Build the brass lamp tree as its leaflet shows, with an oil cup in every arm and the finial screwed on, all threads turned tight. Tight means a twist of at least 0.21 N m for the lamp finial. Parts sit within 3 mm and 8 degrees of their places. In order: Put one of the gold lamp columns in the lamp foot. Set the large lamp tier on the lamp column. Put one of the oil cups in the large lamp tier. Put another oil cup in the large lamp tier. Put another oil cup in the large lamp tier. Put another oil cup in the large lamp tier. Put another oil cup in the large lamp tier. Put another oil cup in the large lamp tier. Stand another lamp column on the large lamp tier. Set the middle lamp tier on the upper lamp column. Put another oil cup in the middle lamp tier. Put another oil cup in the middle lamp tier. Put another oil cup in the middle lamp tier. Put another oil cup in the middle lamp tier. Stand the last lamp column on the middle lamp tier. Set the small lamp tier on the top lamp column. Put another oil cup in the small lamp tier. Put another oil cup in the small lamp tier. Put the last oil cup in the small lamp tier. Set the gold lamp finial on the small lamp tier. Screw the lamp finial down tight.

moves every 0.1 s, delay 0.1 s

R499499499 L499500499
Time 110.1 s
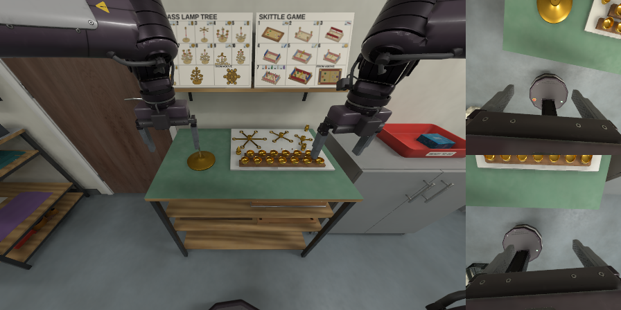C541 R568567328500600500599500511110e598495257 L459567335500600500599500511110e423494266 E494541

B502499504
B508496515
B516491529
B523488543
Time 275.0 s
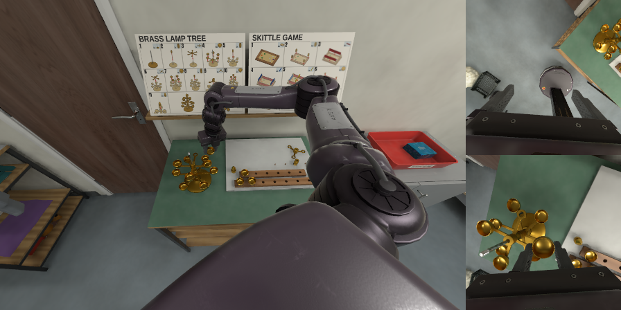C550 R472638371483598505588513546040e551553342 L399564264500600500578500563110e406493188 E461550

R469508510497515492500
R469509509497514492500e428500488
R474507507497512494500e435499483
R481503506499508496500e448503482
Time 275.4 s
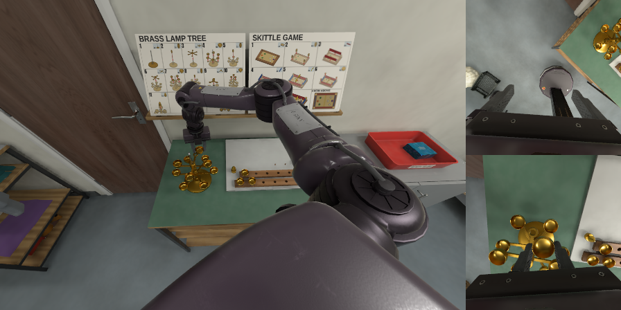C550 R456643376498600500598502521040e517554338 L399564264500600500578500563110e406493188 E461550

R491502502500504498500
R499500500
hold
hold
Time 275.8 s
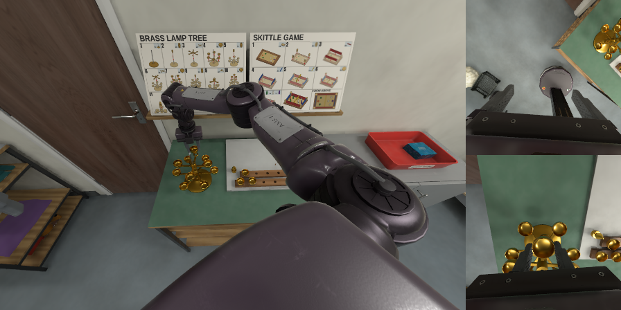C550 R453643378500600500599499516040e511554336 L399564264500600500578500563110e407493188 E461550

hold
hold
R502499498
R503499498
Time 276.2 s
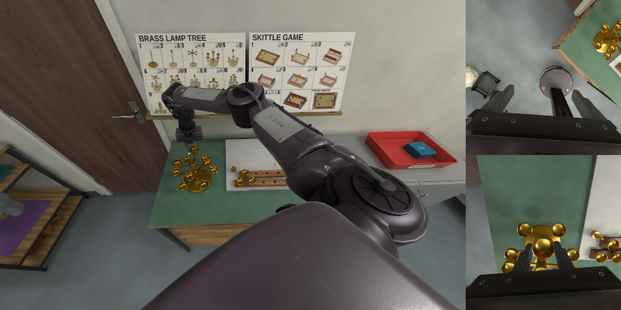C550 R453643378500600500599500516040e511554336 L399564264500600500578500563110e406493188 E461550

R503499498
hold
hold
hold
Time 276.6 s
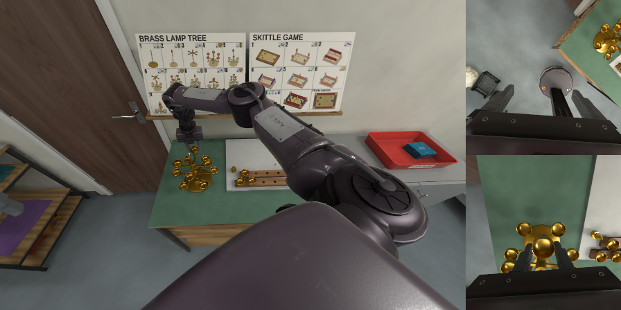C550 R453643378500600500599500516040e511554336 L399564264500600500578500563110e406493188 E461550

R501505498
R501511498
R501512498
R501510499
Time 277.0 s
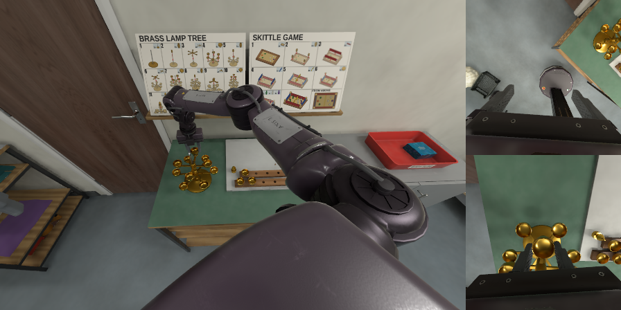C550 R453647377500600500599500516040e510556335 L399564264500600500578500563110e406493188 E461550

R502506499
hold
hold
R502499498500500500510
R502500498500500500506
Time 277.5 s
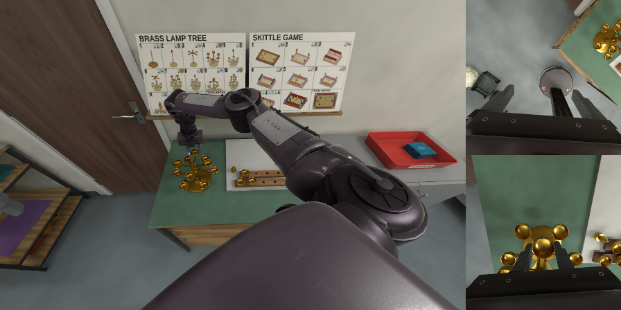C550 R453649378500600500599500516040e510557335 L399564264500600500578500563110e406493188 E461550

hold
hold
hold
hold
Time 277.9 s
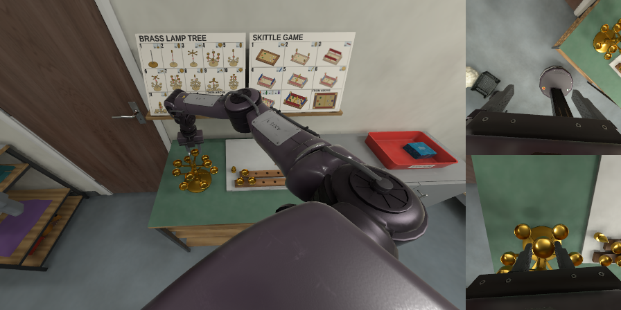C550 R453649378500600500599500516046e510558335 L399564264500600500578500563110e406493188 E461550

R502492499
R502481498
R514480499501501500500
R534490500503502500500
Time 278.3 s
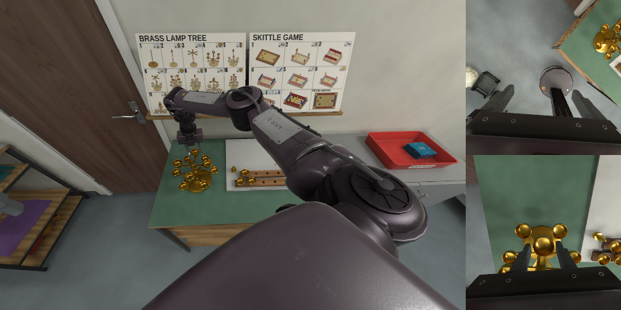C550 R453645378500600500599500516046e511556336 L399564264500600500578500563110e406493188 E461550

R548500502505503500500
R553505503506504500500e552497512
R553508502506504500500
R552509502506504500500
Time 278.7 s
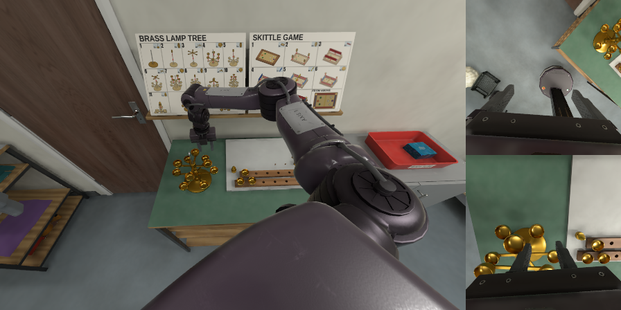C550 R470644379501600507599498511046e533553342 L399564264500600500578500563110e406493188 E461550

R551510502507504499500
R551510502507505499500
R551510502507505499500
R551510503508505500500e539498490
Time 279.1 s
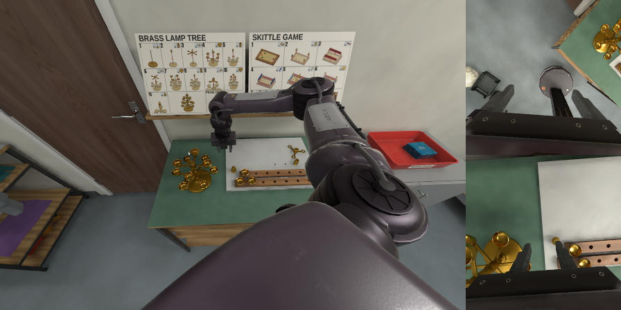C550 R496649380503598519600497503046e561554340 L399564264500600500578500563110e406493188 E461550

R551510503508505500500e539499487
R551509502508505500500e539502484
R552510502508505499500
R551510502508505499500 L500500498
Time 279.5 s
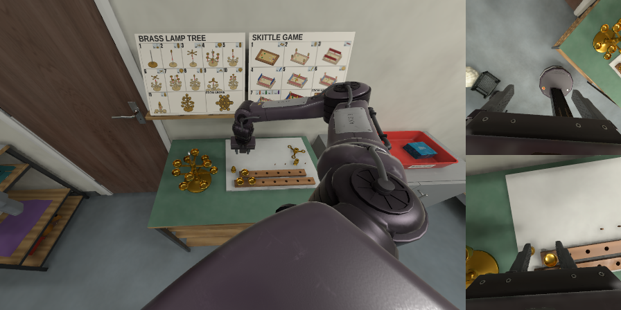C550 R516654382504596529600497496046e574554335 L399564264500600500578500563110e406493188 E461550

R551510502508505499500
R551509503508504499500
R551509503508504500500
R551509502508505500500
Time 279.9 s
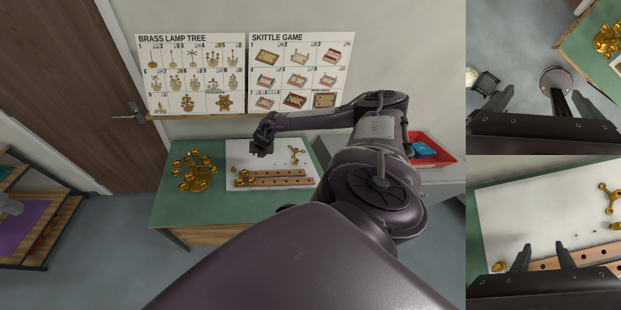C550 R539658384508591540599496489046e589554325 L399564264500600500578500563110e406493188 E461550

R551509501508505500500
R551509502508504499500
R551508502507504499500
R550507502507504500500
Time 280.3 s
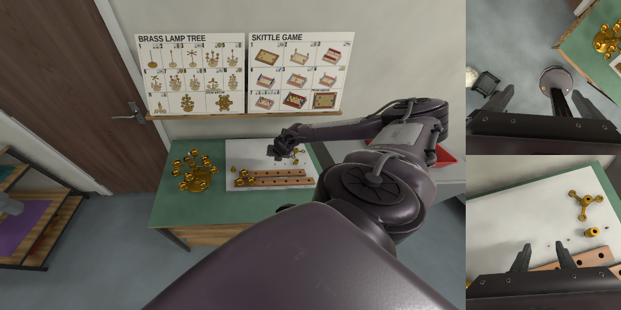C550 R561663385512586550598497481046e600553315 L398564264500600500578500563110e405493188 E461550

R550507502507504500500
R548507501506504500500e508498488
R542505501505503500500
R531502500504502500500
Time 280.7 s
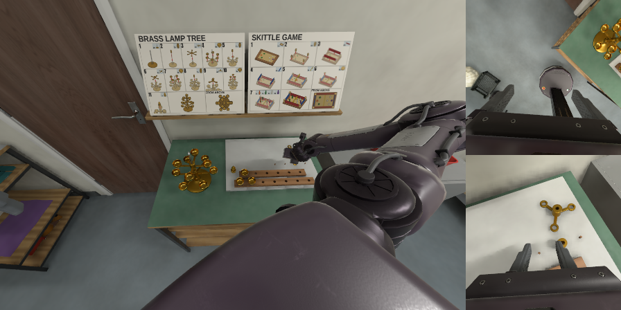C550 R584667387516581557597499475046e604550309 L398564264500600500578500563110e405493188 E461550

R518500499
R507500499
R501499499
hold
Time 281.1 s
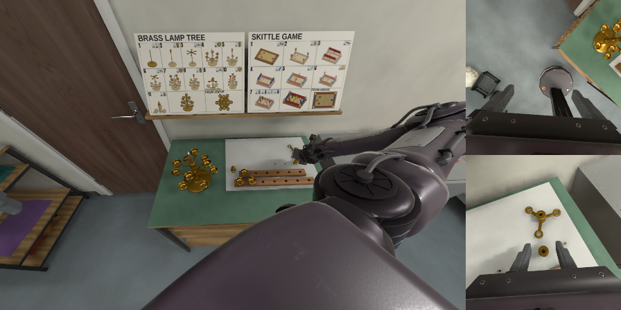C550 R593667387516579559596500473046e605550307 L398563264500600500578500563110e405493189 E461550

hold
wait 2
R499499499
hold
hold
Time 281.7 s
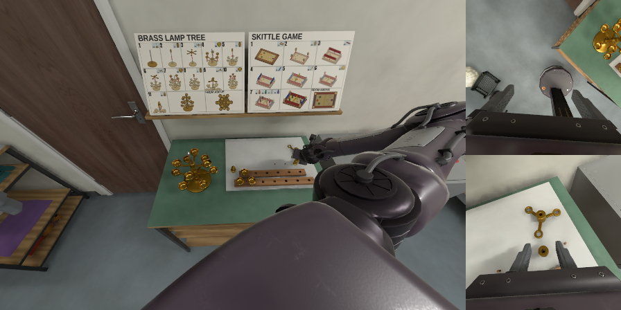C550 R593667387517579559596500473046e605550307 L398563264500600500578500563110e405493188 E461550

hold
R500511499e491503514
R499523499
R499527499
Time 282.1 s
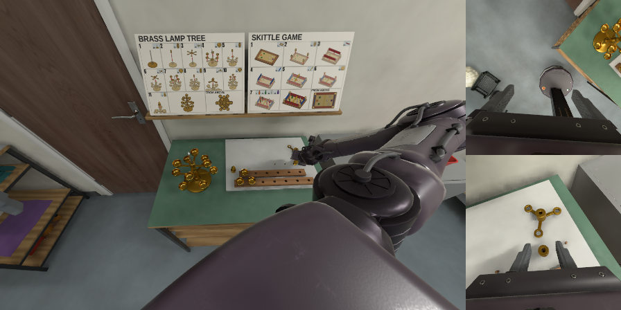C550 R593672387517579559596500473046e604551310 L398564264500600500578500563110e405493189 E461550

R499524499
R499514498
hold
hold
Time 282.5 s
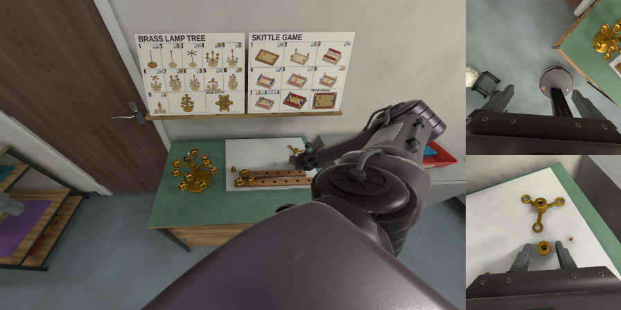C550 R592681387517579559596500473046e598555317 L398564264500600500578500563110e405493188 E461550

hold
R500499499500500500460
R500499500500500500460
R500499499500500500460
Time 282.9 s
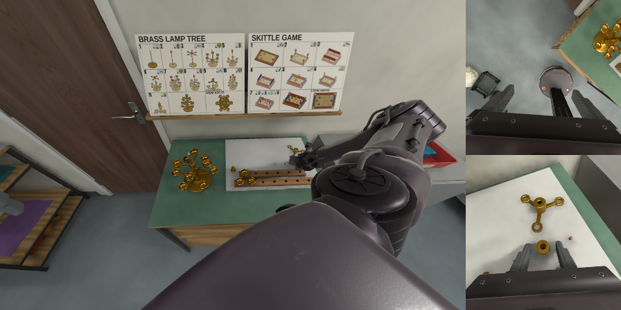C550 R592680387517579559596500473046e597555318 L398564264500600500578500563110e405493188 E461550

hold
R500499498500500500460
hold
hold
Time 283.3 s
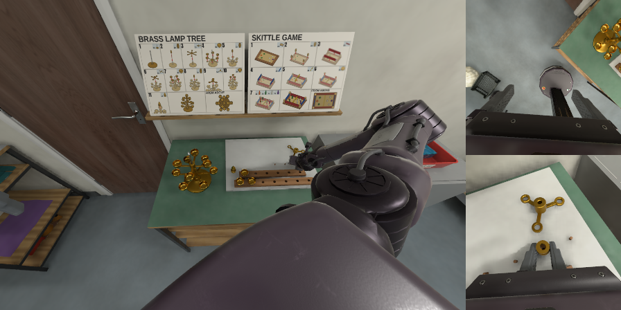C550 R592680387516579559596500473022e598555317 L398564264500600500578500563110e405493188 E461550

hold
R500497499
R500487499
R498474499
R492462497501498500500
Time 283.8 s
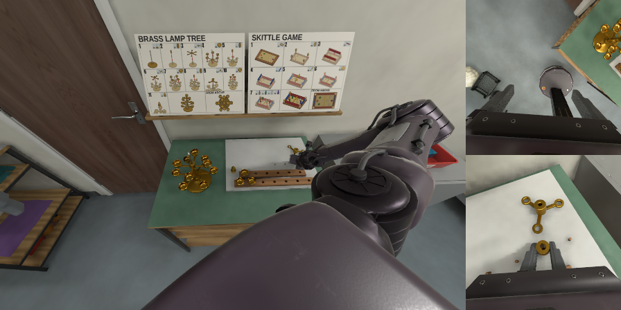C550 R592677387517579559596500473022e599554315 L398564264500600500578500563110e405493188 E461550

R484455496501495500500
R473456495500493500500e513484477
R463461493500492500500
R457467492500492500500
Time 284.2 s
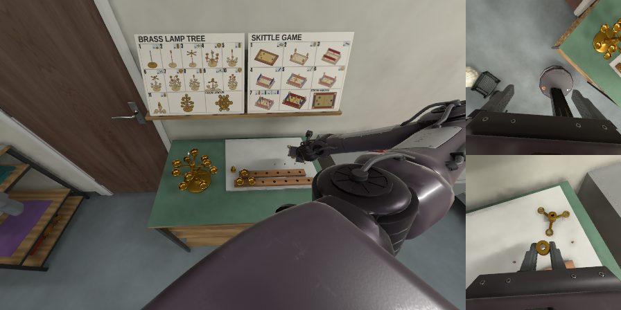C550 R583659386512579560598500481022e607546304 L398564264500600500578500563110e405493189 E461550

R454470493501492500500
R453473492500491500500
R453475490500491500500
R452476490500491500500
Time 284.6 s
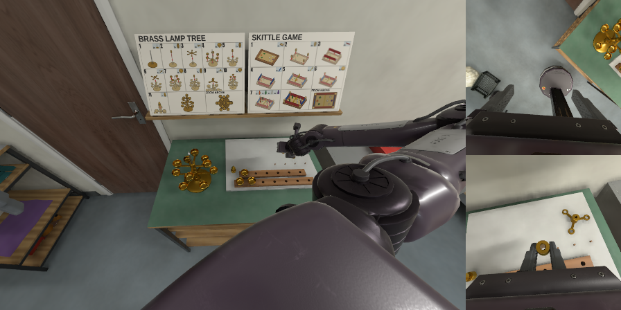C550 R563646382504579561600500494022e609544300 L398564264500600500578500563110e405493188 E461550

R450477490500490500500
R450479490500490500500
R449480490500490500500
R449481489500490500500
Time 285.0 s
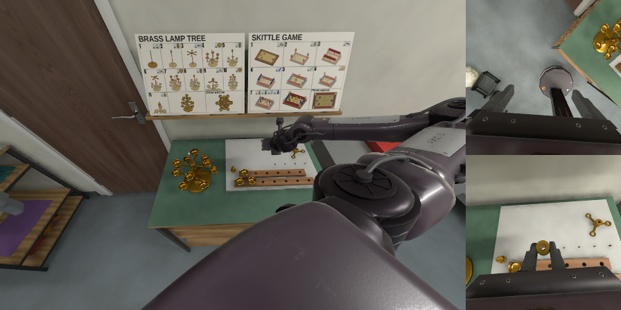C550 R541637378495579561600500509022e607546304 L398564264500600500578500563110e405493189 E461550

R450482489500490500500
R449483489500490500500
R448484489500490500500
R448484489500490500500
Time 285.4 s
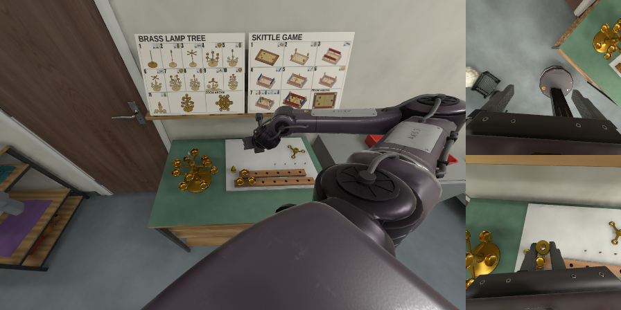C550 R518629374485579559597500525022e601550314 L398564264500600500578500563110e405493188 E461550

R448485489500490500500
R448487488500490500500e466507531
R448487488501491500500e461503530
R448487489501491500500
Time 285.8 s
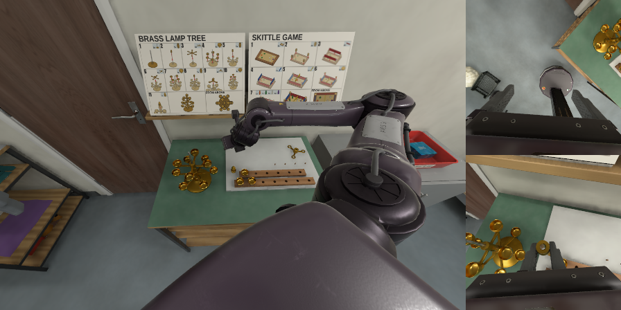C550 R492623369475579556591499541022e584554330 L398564264500600500578500563110e406493188 E461550

R448489488500491500500
R447491488500491501500
R448492488500492501500e454501517
R449495489500492500500
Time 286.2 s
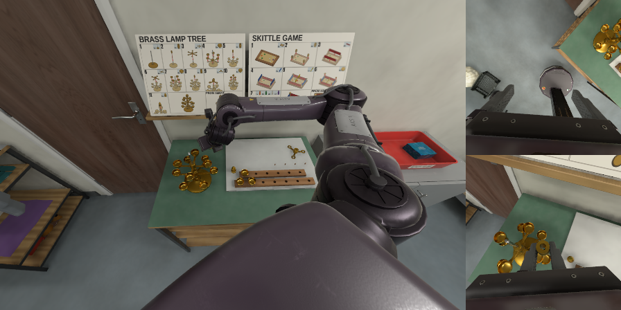C550 R472620365469579553586500551022e570556337 L399565264500600500578500563110e406493188 E461550

R453498489500493500500
R464503491500495500500
R477506493500497500500
R489504496500498501500
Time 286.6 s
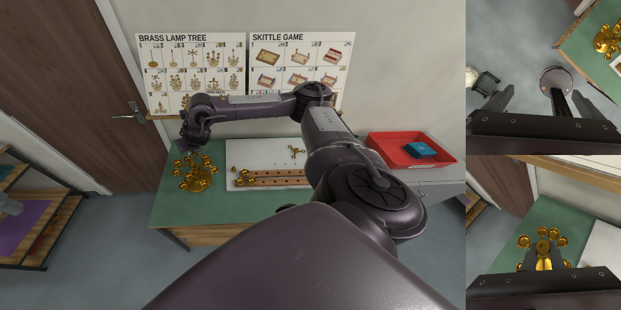C550 R453620361464579549581499559022e550557342 L399564264500600500578500563110e407493188 E461550

hold
hold
hold
hold
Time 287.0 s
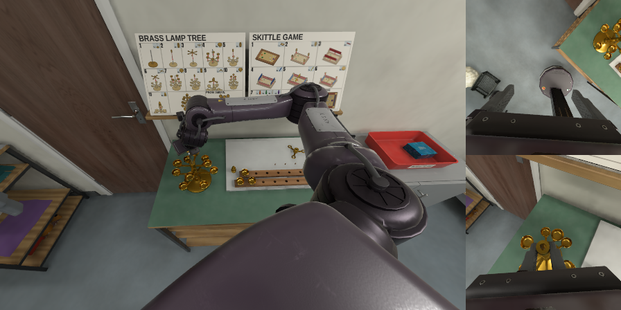C550 R451621361463579549580500560022e550557342 L399564264500600500578500563110e406493188 E461550

hold
hold
R501499499
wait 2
R501504499
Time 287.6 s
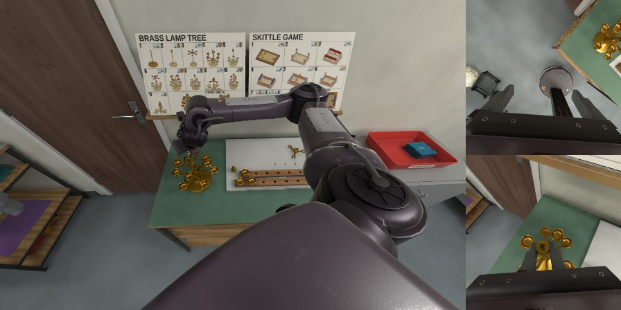C550 R452621361463579549580500560022e550557342 L399564264500600500578500563110e406493188 E461550

R501511499
R501515499
R501518499
R501525499e498508498
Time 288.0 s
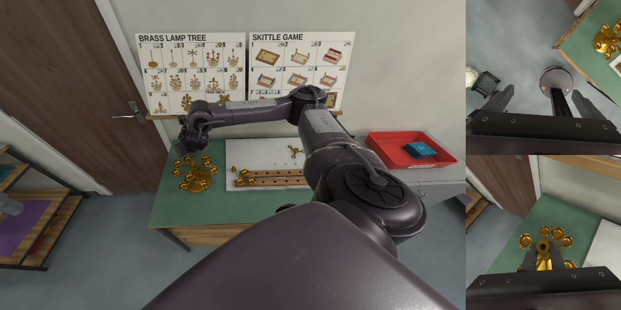C550 R452625361463579549580500560022e550559342 L399564264500600500578500563110e406493188 E461550

R501531499e499508499
R501528499
R501522498
R501515499
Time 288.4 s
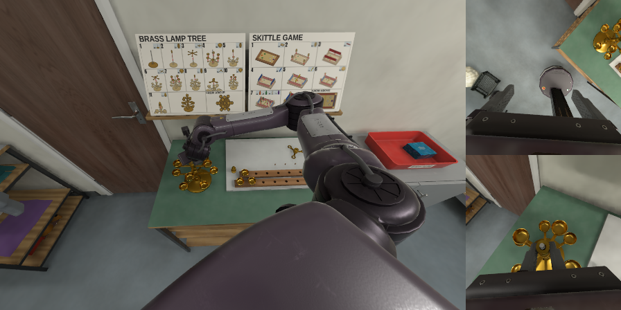C550 R452638361464579549580500560022e550563341 L399564264500600500578500563110e406493188 E461550

R501511499
R501505499
hold
hold
